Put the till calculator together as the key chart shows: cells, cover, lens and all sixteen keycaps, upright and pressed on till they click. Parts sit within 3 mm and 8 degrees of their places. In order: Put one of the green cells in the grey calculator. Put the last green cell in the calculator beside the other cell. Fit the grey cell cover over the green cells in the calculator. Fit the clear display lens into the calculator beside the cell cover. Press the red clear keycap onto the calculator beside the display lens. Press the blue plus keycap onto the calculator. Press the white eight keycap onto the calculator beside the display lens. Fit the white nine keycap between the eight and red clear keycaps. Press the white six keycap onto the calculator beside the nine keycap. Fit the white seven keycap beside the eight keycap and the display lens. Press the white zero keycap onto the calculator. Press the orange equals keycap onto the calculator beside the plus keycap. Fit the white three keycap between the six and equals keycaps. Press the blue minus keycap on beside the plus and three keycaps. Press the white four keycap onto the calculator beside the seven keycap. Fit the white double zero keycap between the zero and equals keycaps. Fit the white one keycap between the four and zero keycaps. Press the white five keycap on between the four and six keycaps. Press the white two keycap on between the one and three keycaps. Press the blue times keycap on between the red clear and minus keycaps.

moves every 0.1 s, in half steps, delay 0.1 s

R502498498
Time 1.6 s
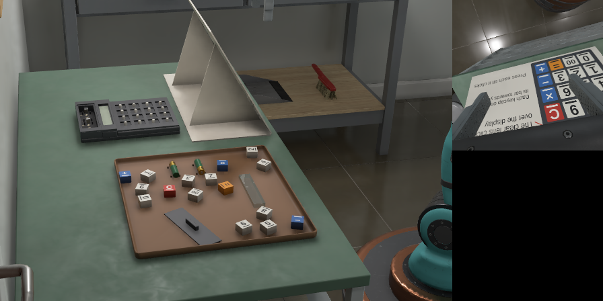C528 R525641701500600500521500402110

R504494493500498500500
R504488480500492500500
R506476462500484500500
R508466446500478500500
R510454428500470500500
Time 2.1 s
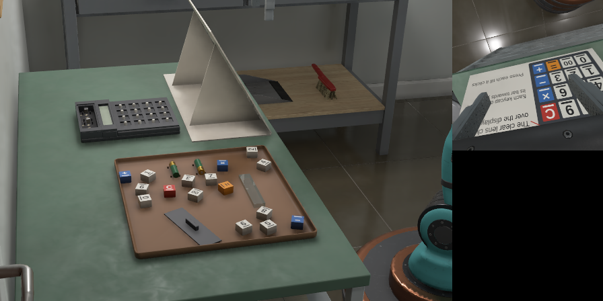C528 R525639697500600500526500403110

R513444412500462500500
R515436399499456502500
R515432394499454502500
R516430390499452502500
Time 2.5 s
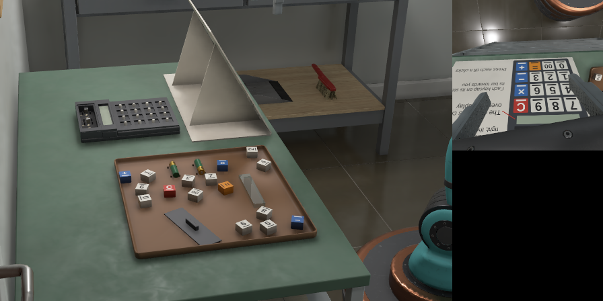C528 R527630682500600500547500412110

R514430388498452499500
R514430386498452499500
R514430389498452499500
R515432389499452499500
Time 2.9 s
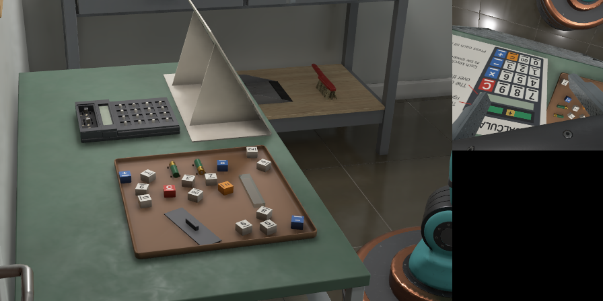C528 R529618663500600501570501429110

R514432390499452499500
R515436398498456501500
R513442408498460501500
R512450423498466501500
